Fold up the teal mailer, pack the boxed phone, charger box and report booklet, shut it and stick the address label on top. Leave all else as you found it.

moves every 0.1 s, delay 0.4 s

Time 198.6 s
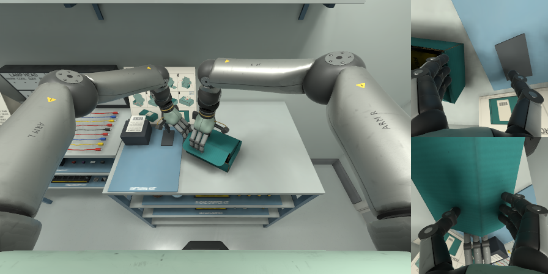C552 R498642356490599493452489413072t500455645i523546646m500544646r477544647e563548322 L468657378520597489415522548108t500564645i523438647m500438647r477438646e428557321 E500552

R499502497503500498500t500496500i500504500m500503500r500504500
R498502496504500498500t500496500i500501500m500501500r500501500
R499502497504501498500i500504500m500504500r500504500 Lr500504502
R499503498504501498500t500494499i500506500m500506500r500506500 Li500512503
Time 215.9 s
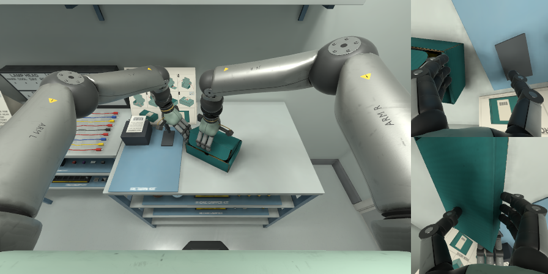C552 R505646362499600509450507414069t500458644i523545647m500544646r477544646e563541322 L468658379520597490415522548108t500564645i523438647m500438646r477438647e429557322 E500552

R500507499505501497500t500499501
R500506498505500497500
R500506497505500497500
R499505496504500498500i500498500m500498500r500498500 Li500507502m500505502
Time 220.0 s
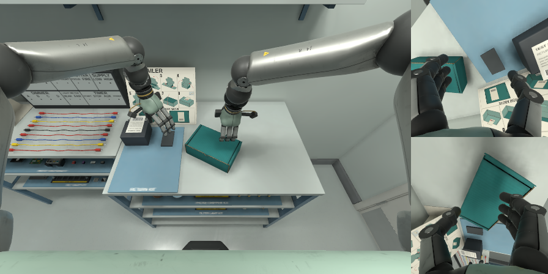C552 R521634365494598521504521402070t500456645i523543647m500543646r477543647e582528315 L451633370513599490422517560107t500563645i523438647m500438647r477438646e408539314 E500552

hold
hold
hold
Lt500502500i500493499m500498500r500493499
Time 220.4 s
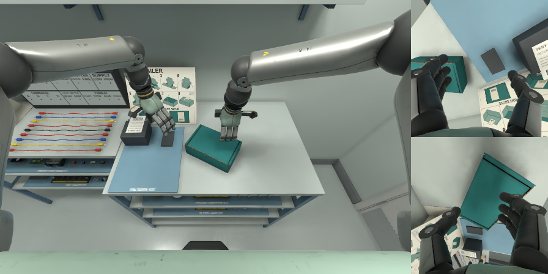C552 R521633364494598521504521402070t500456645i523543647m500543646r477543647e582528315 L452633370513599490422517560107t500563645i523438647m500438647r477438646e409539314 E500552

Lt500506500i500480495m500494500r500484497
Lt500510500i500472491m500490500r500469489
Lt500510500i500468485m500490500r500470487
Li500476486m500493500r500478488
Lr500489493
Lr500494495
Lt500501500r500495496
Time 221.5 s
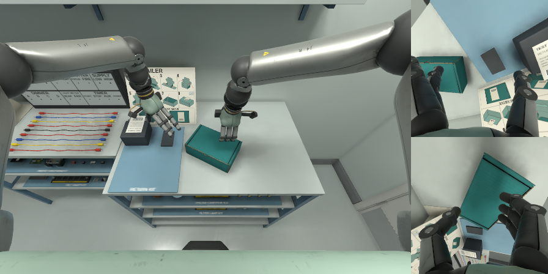C552 R521633364494598521504521402070t500456645i523543647m500543646r477543647e582528315 L452633370513599490422517560126t500575645i523398630m500426647r477401632e409539314 E500552

B496525462
B494532453
B494538443
B494542436
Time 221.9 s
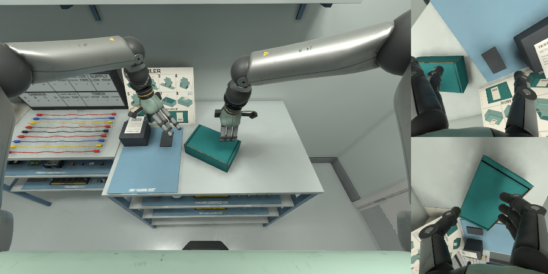C552 R521634364494598520504521402070t500456645i523543647m500543646r477543647e581527315 L451633370513599490422517560126t500576645i523398629m500426647r477398629e408539314 E500552

B493547430
B493549426
B493551423
B493552422
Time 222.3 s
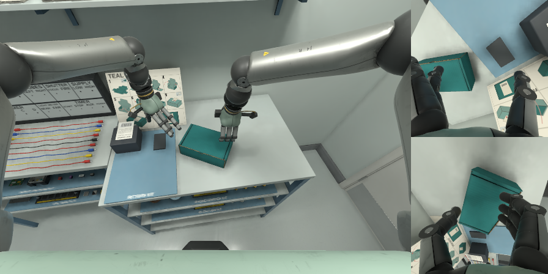C552 R521633364494598521504521402070t500456645i523543647m500543646r477543647e581527315 L452633370513599490422517560126t500576645i523398629m500426647r477398629e408539314 E500552

B493552423
B493549426
B493546430
B494542436
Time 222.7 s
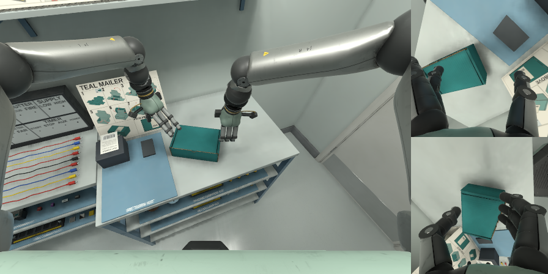C552 R521633364494598521504521402070t500456645i523543647m500543646r477543647e582528315 L452633370513599490422517560126t500576645i523398629m500426647r477398629e409539314 E500552

B494537444
B495532452
B496525461
B497518472
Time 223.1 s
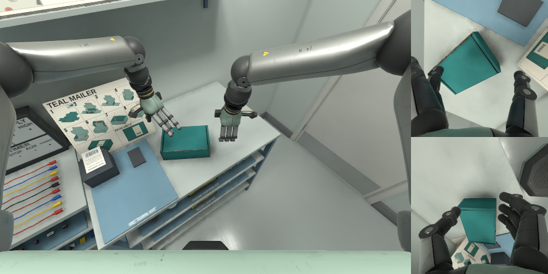C552 R521633364494598521504521402070t500456645i523543647m500543646r477543647e582528315 L452633370513599490422517560126t500576645i523398629m500426647r477398629e409539314 E500552

B498511484
hold
hold
L491498489499500499500t500499500m500501500 B500500500
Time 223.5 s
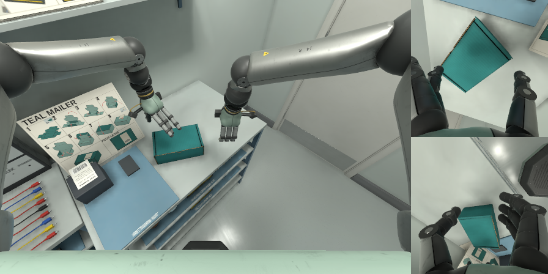C552 R521633364494598521504521402070t500456645i523543647m500543646r477543647e582528315 L452633370513599490422517560126t500576645i523398629m500426647r477398629e409539314 E500552

L479497480499501498500t500496500m500504500
L472497476499501498500t500492500m500508500
L473498476498501497500t500490500m500510500
L475498477497501497500t500490499m500511499
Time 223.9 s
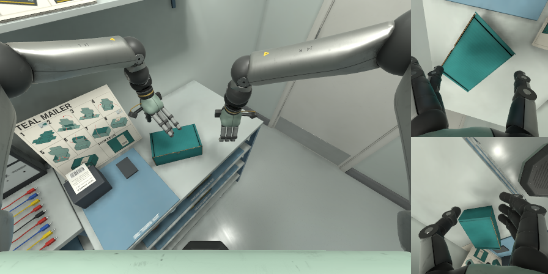C552 R521633364494598521504521402070t500456645i523543647m500543646r477543647e582528315 L452633370513599490422517560126t500576645i523398629m500426647r477398629e409539314 E500552

L476498478498501498500t500491499m500511499
L476498477498501498500t500492500m500511500
L476498477498501498500t500494500m500511500
L475497477498501498500t500494500m500511500
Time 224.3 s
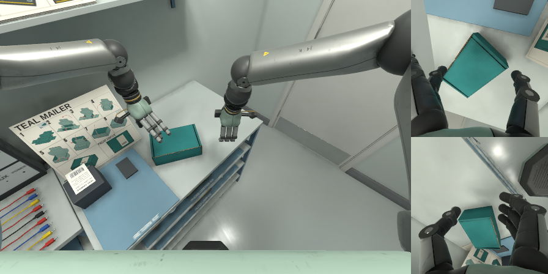C552 R521633364494598521504521402070t500456645i523543647m500543646r477543647e582528315 L442633361516598487423520560117t500569646i523398629m500434647r477398629e396538307 E500552

L474497477497501498500t500493499m500512500
L475498477497501498500t500492499m500512500e485497484
L476498477498501498500t500492499m500512500
L475498478498501498500t500492500m500512500
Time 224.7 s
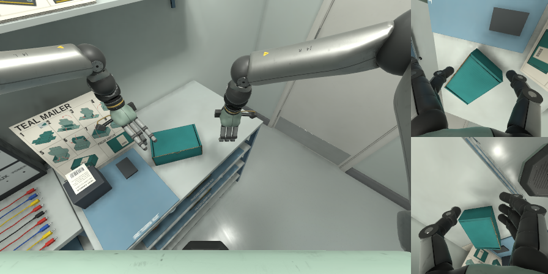C552 R521634364494598520504521402070t500456645i523543647m500543646r477543647e582528315 L430632352519597484425525561095t500559645i523398629m500447647r477398629e385538299 E500552

L474499479498501498500t500491500m500512500
L470501482498501498500t500490500m500512500
L467502483497501498500t500490500m500510500
L465503484497501497500t500491500m500505500
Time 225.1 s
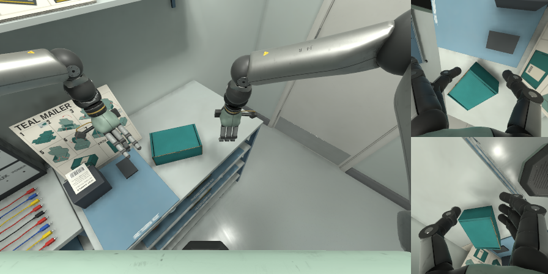C552 R521633364494598520504521402070t500456645i523543647m500543646r477543647e582527315 L419631342522596481427529561074t500552645i523398629m500460646r477398629e376538290 E500552

L466503485498502497500t500490500m500504500
L466504485498502498500t500489500m500502500
L465504485498501498500t500488500
L465503485498501498500t500497500m500506499e500500500
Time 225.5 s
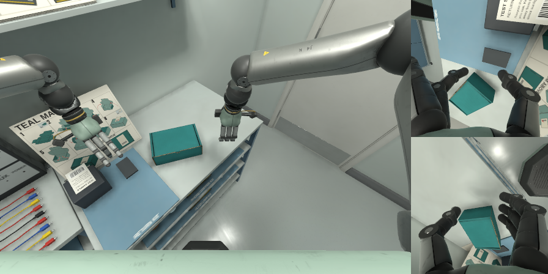C552 R521633365494598521504521402070t500456645i523543647m500543646r477543647e582527315 L405632335525594478429534561051t500542645i523398629m500473647r477398629e370539282 E500552

L465504485497501498500t500487496i500502502m500521492r500504503
L467504487498501498500t500498500i500500499m500499500r500499500
L469505488498501498500t500496500
L476506493m500488504
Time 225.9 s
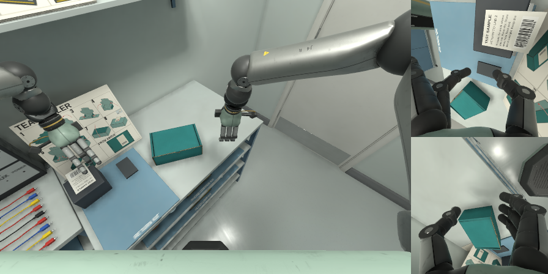C552 R521633364494598521504521402070t500456645i523543647m500543646r477543647e582527315 L390634329529592474432539562037t500532645i523398629m500477646r477398629e367541277 E500552

L483507499499501500500t500499501i500496496
L489509503499501500500i500496496
L493509506i500496496
L496507505500500500500
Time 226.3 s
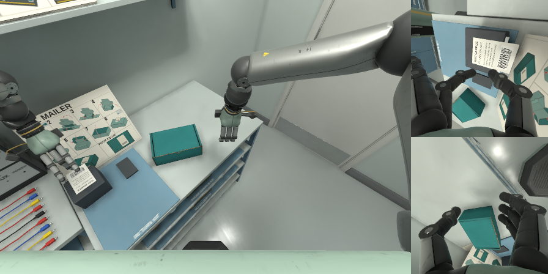C552 R521634365494598521504521402070t500456645i523543647m500543646r477543647e582528316 L374637323532590471434544561025t500526644i523400631m500483645r477398629e367542277 E500552

L498504502
L499501500500500500500
Li500496496
hold
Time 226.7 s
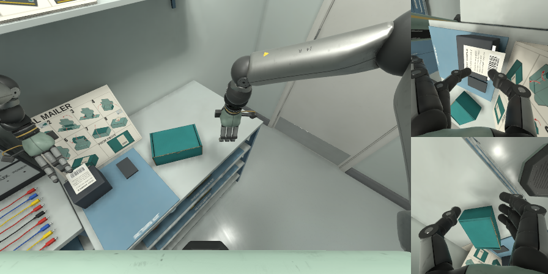C552 R521634365494598521504521402070t500456645i523543647m500543646r477543647e582528315 L368641324532589469435545561030t500525645i523401632m500477647r477397629e370544284 E500552

L502499498
Li500496496
L501500499
L500506502
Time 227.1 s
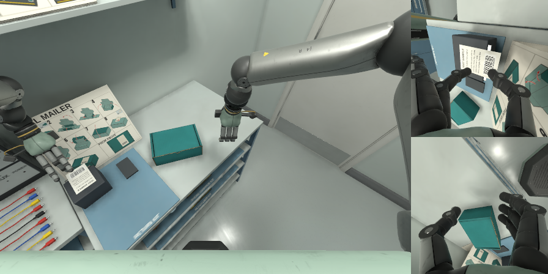C552 R521634364494598521504521402070t500456645i523543647m500543646r477543647e582528315 L367642326533589469435545561030t500525645i523402633m500477647r477397629e372546286 E500552

L499514505
L499517507i500496496
L499516506
L500515502
L501514499i500494494
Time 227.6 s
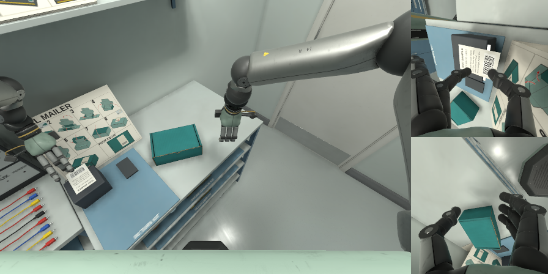C552 R521634365494598521504521402070t500456645i523543647m500543646r477543647e582528316 L367644326533589469435545561030t500525645i523402633m500477647r477397629e373547287 E500552

L503510495
L506507493
L508504492i500496496
L509501492t500498500m500502500
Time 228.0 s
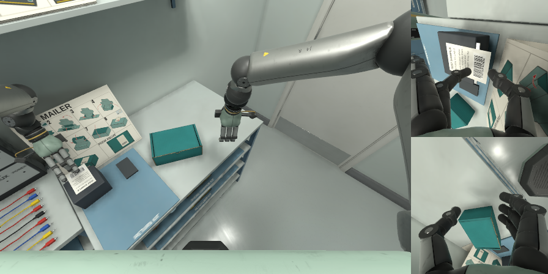C552 R521634364494598520504521402070t500456645i523543647m500543646r477543647e582528315 L366651329533589468436546561030t500525645i523402633m500477647r477397629e377552293 E500552

L506497495t500495500m500505500
hold
L501496499t500495500m500505500
L501496499t500495500i500496496m500505500
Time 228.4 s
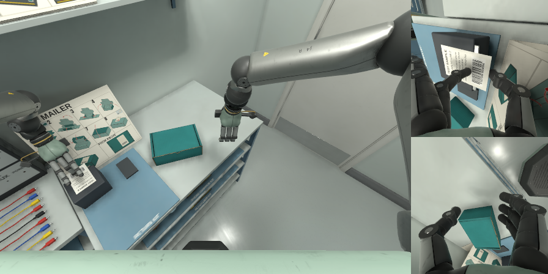C552 R521634364494598521504521402070t500456645i523543647m500543646r477543647e582528315 L368656327533589469435545561030t500525645i523401632m500477647r477397629e375554290 E500552

L501496499t500495500m500505500
L501496499t500495500m500505500
L500496499t500495500m500505500
L500496499t500495500m500505500
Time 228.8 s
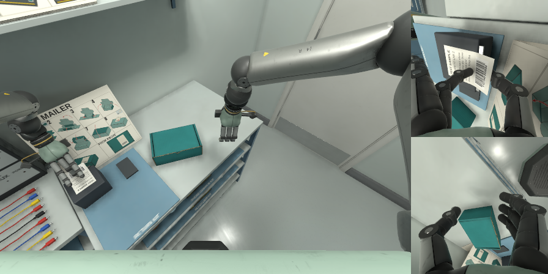C552 R521634364494598521504521402070t500456645i523543647m500543646r477543647e582528315 L369655326533589469435545561021t500520645i523402633m500482647r477397629e374553289 E500552

L500496500t500495500m500505500
L501496500t500495500m500505500
L501496499t500495500m500505500
L500497499t500495500m500501500
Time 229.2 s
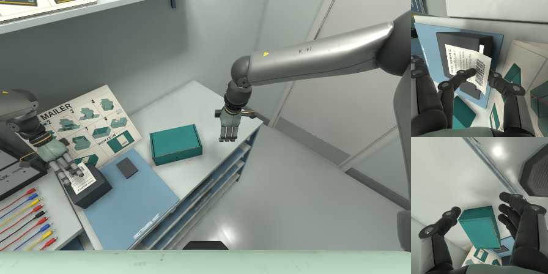C552 R521634364494598521504521402070t500456645i523543647m500543646r477543647e582528315 L369654327533589469435545561010t500515645i523402633m500487647r477397629e374552289 E500552

Lt500498499m500504498
Lt500495497i500498498m500512494r500504503
Lt500491495i500501501m500520490r500506505
Lt500489494i500504503m500521489r500506505
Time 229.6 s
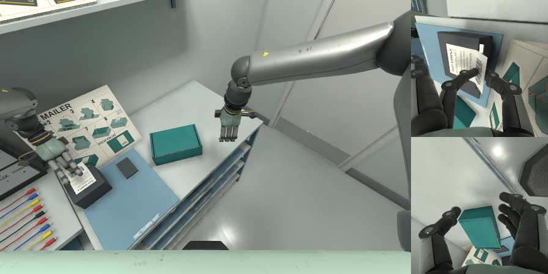C552 R521634364494598521504521402070t500456645i523543647m500543646r477543647e582528315 L368653327533589469435545561002t500510645i523402633m500491647r477397629e374552289 E500552

L501498499i500505504m500520490r500506505
Li500505504r500506505
L501498499i500506504r500507505
L502493498501500501500i500504503r500507504
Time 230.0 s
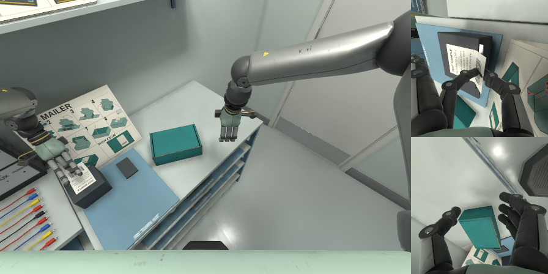C552 R521634364494598521504521402070t500456645i523543647m500543646r477543647e582528315 L368653327533589469435545561000t500508644i523403634m500492647r477400631e374552290 E500552

L504487496503500503500r500507504
L506483494504499504500i500503502r500507504e483482477
L508481492504499504500i500501501r500507504e485484476
L510478491505499505500r500507504
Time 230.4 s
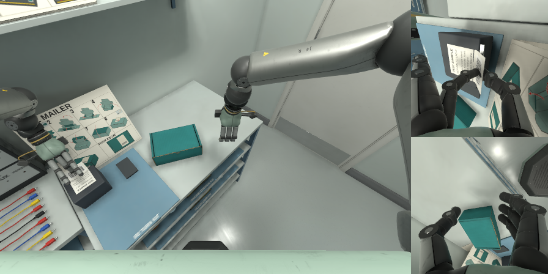C552 R521634365494598521504521402070t500456645i523543647m500543646r477543647e582528316 L368652327533589469435546561000t500508644i523408638m500493646r477407637e374552290 E500552

L512477489506498506500t500491496r500507504
L513476488506497507500
L514475487506497507500
L516474487506496507500
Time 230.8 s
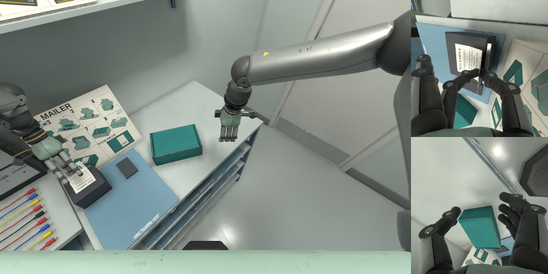C552 R521633364494598521504521402070t500456645i523543647m500543646r477543647e582528315 L370646325529592473433539563000t500507643i523412641m500494646r477415641e368545280 E500552

L518475487505493507500
L522476491504489506500
L525478495503485503500
L529484501501480500500
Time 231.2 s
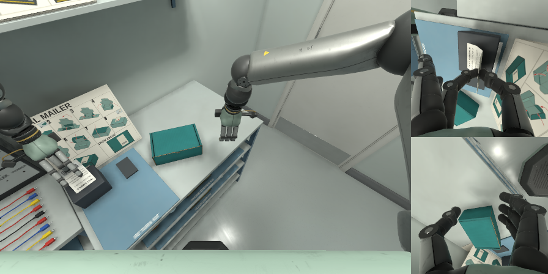C552 R521633365494598521504521402070t500456645i523543647m500543646r477543647e582527315 L375636321520597483427526563000t500507643i523413641m500494646r477421645e360543263 E500552

L531492508499476496500
L533498512498474494500
L535501515499473492500
L535501515499472492500
